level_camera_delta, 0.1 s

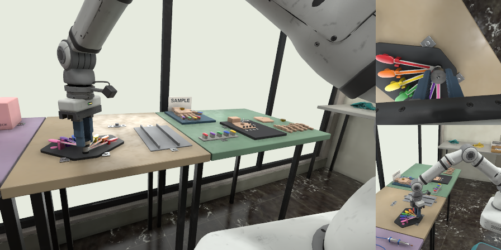R -276 213 512, 0 100 0, -13 0 -99, 25. Camera 1060, 2 28 96, 100 -7 0

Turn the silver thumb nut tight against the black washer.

R500499500500521500492
